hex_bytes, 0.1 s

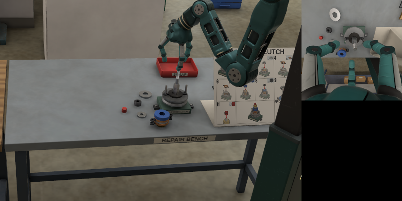R 181 881 1714, 0 100 1, 95 1 -31, 70, tips 0 -44 153, 37 21 153, -37 22 153. Base. Camera 1087, 5 53 85, 100 -9 0

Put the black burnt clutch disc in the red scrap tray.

7F3831876800800800869800800800800800800800800800800800800
